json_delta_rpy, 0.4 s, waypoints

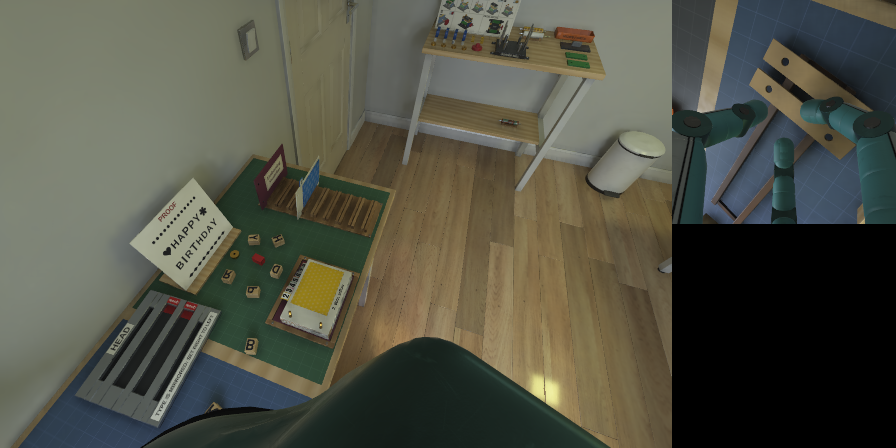R 397 529 45, -7 47 -88, 13 -87 -47, 32, tips 0 -24 153, 21 12 152, -21 12 152. Base. Head -52 52. Camera 77 -59 737, 39 -49 -78, -78 -62 0

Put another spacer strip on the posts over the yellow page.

{"arm": {"position": {"x": -5.7, "y": 6.7, "z": -15.9}, "rotation": {"roll": -0.3, "pitch": 0.0, "yaw": 0.0}, "thumb": {"thumb_x": 0.0, "thumb_y": 0.4, "thumb_z": 0.0}, "index": {"index_x": 0.1, "index_y": 0.1, "index_z": 0.0}, "middle": {"middle_x": -0.1, "middle_y": 0.1, "middle_z": 0.0}}, "base": {"forward": -0.1, "left": 0.0, "turn_left": 0.0}}
